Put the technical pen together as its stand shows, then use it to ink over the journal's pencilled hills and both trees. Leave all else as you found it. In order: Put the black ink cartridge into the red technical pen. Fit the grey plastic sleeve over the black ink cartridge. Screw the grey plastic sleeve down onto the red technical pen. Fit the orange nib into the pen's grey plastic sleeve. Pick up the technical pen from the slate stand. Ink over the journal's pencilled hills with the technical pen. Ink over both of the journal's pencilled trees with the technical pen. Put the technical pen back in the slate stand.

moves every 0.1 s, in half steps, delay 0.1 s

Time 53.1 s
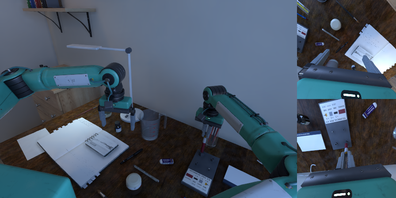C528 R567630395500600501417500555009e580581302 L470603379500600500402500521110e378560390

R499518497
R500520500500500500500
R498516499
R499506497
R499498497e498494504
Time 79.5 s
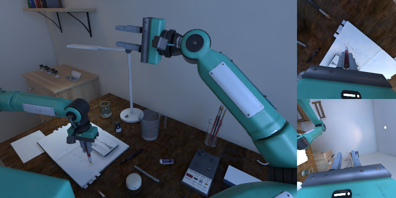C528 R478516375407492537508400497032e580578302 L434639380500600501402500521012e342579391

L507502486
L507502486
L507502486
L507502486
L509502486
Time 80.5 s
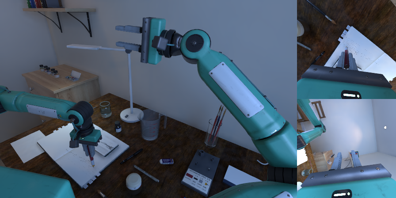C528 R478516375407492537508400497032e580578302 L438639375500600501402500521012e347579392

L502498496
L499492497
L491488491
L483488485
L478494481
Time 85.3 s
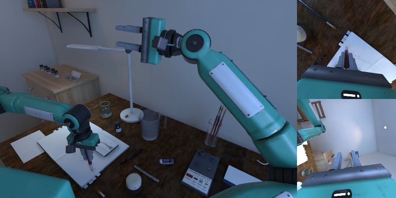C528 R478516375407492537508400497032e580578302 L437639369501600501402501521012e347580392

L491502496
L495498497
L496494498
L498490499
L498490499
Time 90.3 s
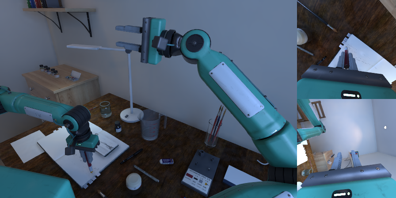C528 R478516375407492537508400497032e580578302 L438638367501600500402501521012e348580393

L520486518
L525492523
L523500522
L514508513
L505514504
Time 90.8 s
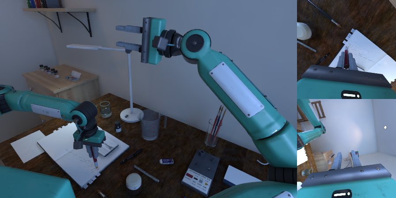C528 R478516375407492537508400497032e580578302 L444638372500600500402500521012e353580393

hold
hold
L502502496
L504502495
L506502496
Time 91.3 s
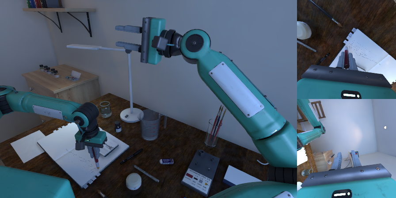C528 R478516375407492537508400497032e580578302 L444639372500600501402500521012e354580393

L505502498
L505502498
L504502497
L503498499
L501492498
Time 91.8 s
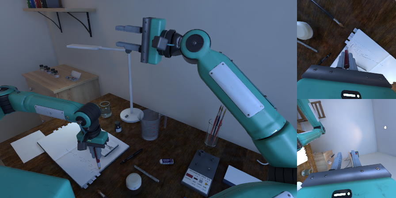C528 R478516375407492537508400497032e580578302 L446638372500600501402500521012e355580393

L498486499
L496482498
L496482498
L496486498
L496490498
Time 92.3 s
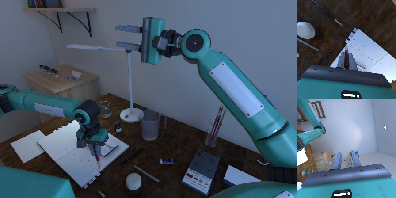C528 R478516375407492537508400497032e580578302 L446635372501600500402501521012e355578393

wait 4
L498500499
hold
hold
hold
L496484500499500497500
L493466501499500493500
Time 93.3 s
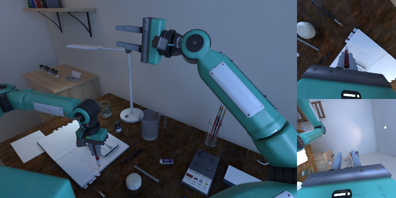C528 R478516375407492537508400497032e580578302 L446635372501600500402501521012e354578393

L484442506495502482500
L476422509492502474500
L473408511490504469500
L475400510488504465500e415494480
L480396510488504464500e424496478
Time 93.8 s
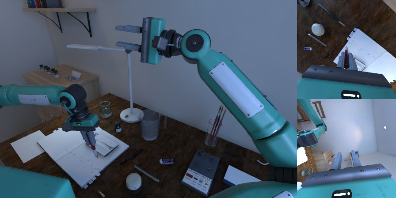C528 R478516375407492537508400497032e580578302 L441616375521598494405522522012e336575390

L484396510488504464500e435500478
L489394510488504464500
L491396509488504464500
L496396509488504464500
L498394508488502464500
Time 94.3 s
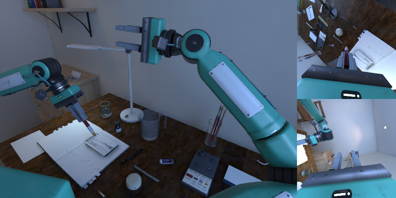C528 R478516375407492537508400497032e580578302 L438588378552584484419554521012e322576385

L501394507488502464500e484502492
L506392507488504464500
L508392506488504464500
L510394507488504464500
L514392507489504462500
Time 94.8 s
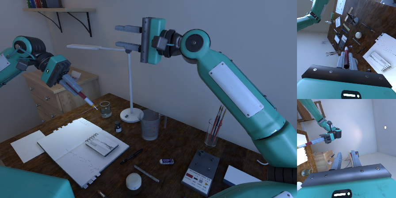C528 R478516375407492537508400497032e580578302 L439560380575561474441579516012e321577384

L517392506489504462500e518504509
L517394506488504464500
L517394506488504464500
L520394505488502464500
L522398504490502464500
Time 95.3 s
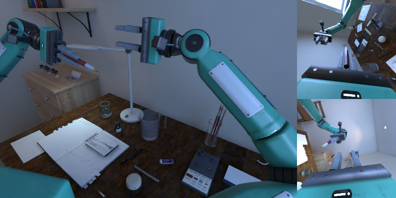C528 R478516375407492537508400497032e580578302 L444532383590530467472595509012e328578387

L529414500490502469500
L533434496491502476500
L533462491496502485500e533496509
L530484488
L518498491
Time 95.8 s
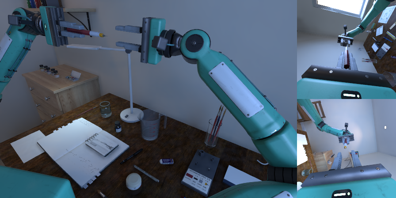C528 R478516375407492537508400497032e580578302 L452514383593508464493600504012e338576390

hold
L497500496
hold
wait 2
R487498499500498500500
R477498502
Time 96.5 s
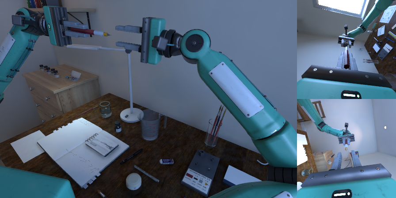C528 R478516375407492537508400497032e580578303 L454515382593508464493600504012e338576390

R463496509500498500500
R454494514 L496498498
R451494515
R452494513
R462496511
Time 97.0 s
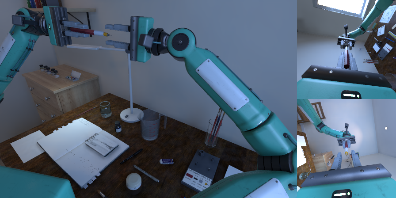C528 R468516378407492536508400497032e576574311 L453515382593508464493600504012e338576390

R472496507
R486498502
R494498499
hold
R499498497502500501468
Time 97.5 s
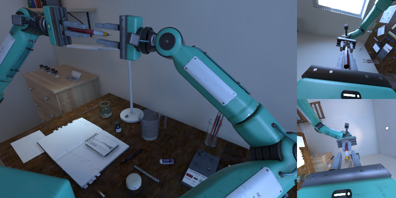C528 R463515380407492536508400497032e575572314 L453514382593508464493600504012e338576390

hold
hold
hold
hold
hold
L499498497500500500520
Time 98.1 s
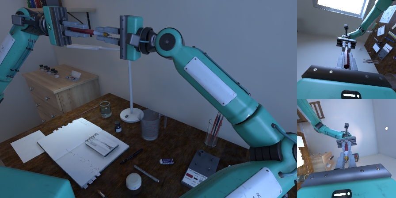C528 R463515380407491536508400496013e575573314 L453515382593508464493600504012e338576390

hold
hold
hold
L491498500
L483498503
R504498495 L466496511
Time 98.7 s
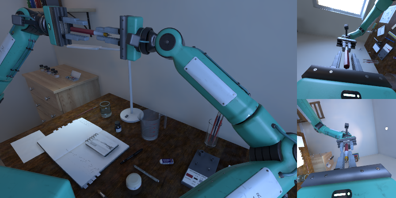C528 R463515380407491536508400496013e575573314 L453514382593508464492600504032e337576390

R518500491e506506487 L449494518
R532516493496500494500e511508476 L439492522
R540542504491502482500 L435492520
R548564516486502473500 L443494517
R553576523483504470500 L460496514
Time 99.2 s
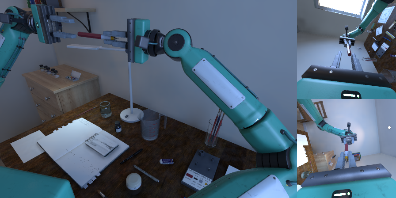C528 R470521380407500536500400501013e578575307 L439513387593508464493600504032e330579388

R559582525482504467500 L478498509
R565582522483504466500 L491498500
R571580518483504466500e508498477
R576578518483504466500e508496477
R581578516483504466500e506498483
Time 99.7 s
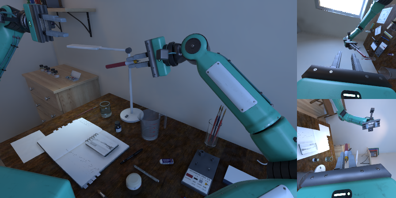C528 R488543387413533537471406516013e580575301 L435513389593508464493600504032e328579387

R582578514482504467500e503498488
R583576512484504468500e503498488
R585574511484506468500
R586574510485506466500
R584574509482504467500
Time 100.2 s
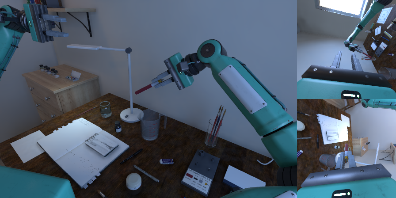C528 R510564391428562532446422531013e582575297 L435513389593508464492600504032e328579387

R584576509482504467500
R585576507484504468500
R586576505485504466500
R584576504484504468500e498496504
R582578505482504467500
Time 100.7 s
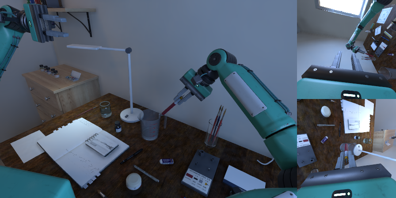C528 R533585393451584523428446543013e582576297 L435513389593508464492600504032e328580387

R581578503483504466500
R576580503483504466500
R574582502485504466500
R572582503485504466500
R568586501483504466500
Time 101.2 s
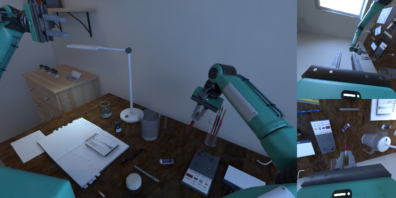C528 R555608394479597510417477551013e581578299 L435513389593508464492600504032e328580387

R557580500485504471500e493506523
R539570501491504478500
R522554499493502486500
R510542498
R503524499
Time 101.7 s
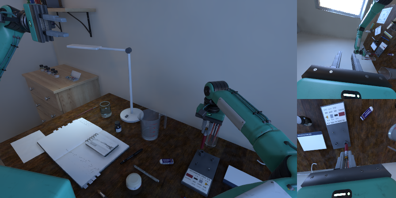C528 R567627395500600500416500555013e580581302 L435513389593508464492600504032e328579387

R499510497501500498500
hold
R496496498
hold
hold
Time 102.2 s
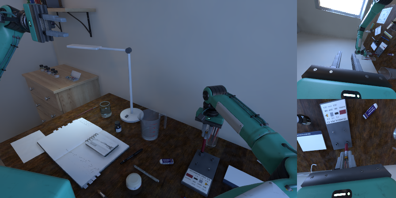C528 R567629395501600500416500555013e580581302 L435513389593508464492600504032e328579387

hold
R498494499
hold
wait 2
R498500499
R498502499499500502500
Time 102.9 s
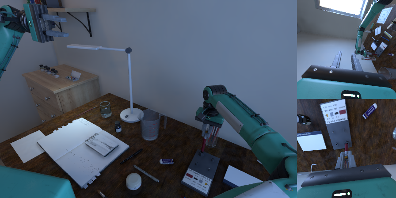C528 R567629395501600500416500555013e580581302 L435513389593508464492600504032e328579387

R498504499
R498506499
R498508499
R498510499
R496510498
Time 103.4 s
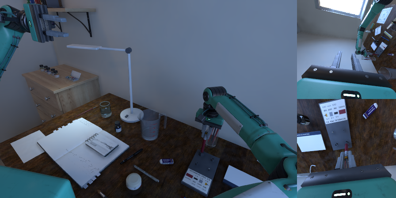C528 R567632395500600500416500555013e580582302 L435513389593508464492600504032e328579387

R496510498
R498508499
R498508499
R498508499
R497508496
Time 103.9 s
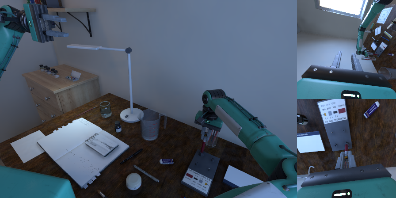C528 R567635395500600500416500555013e580583302 L435513389593508464492600504032e328579387

R497508496
R498506499
R498506499
R498498499
hold
hold
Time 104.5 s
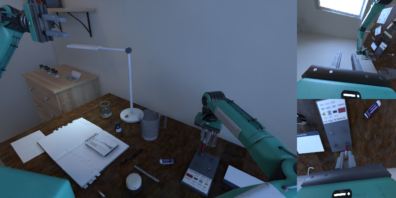C528 R567636395500600500416500555013e580584302 L435513389593508464493600504032e328579387

hold
hold
hold
R498498499500500500528
hold
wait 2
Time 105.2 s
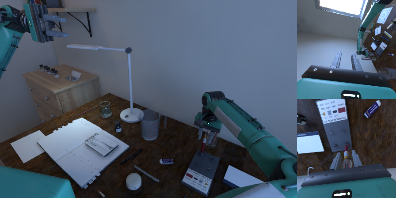C528 R567636395500600499416500555041e580584302 L435513389593508464492600504032e328579387

R497496496
R497488496
R499476497
R498454499
R498430499
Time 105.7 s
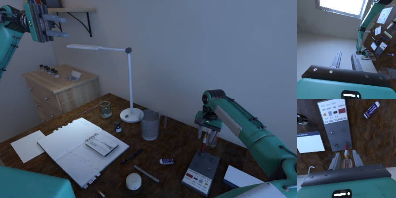C528 R567633395500600499416500555041e580583302 L435513389593508464492600504032e328579387

R498414499
R498412499
R498426499
R499448497e494476513
R499472497
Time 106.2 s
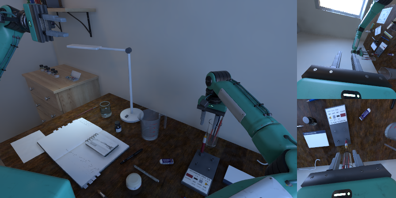C528 R567613395500600500416500555041e579576304 L435513389593508464493600504032e328580387

R499486497
hold
R498498499
hold
hold
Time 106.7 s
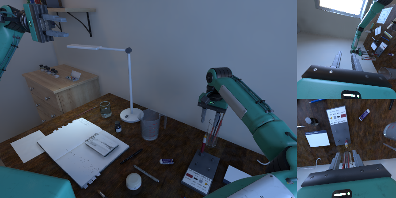C528 R567611395500600499416500555041e579575304 L435513389593508464492600504032e328580387

hold
hold
hold
hold
hold
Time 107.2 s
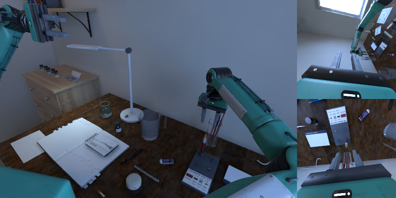C528 R567611395500600499416500555041e579575304 L435513389593508464492600504032e328580387

done
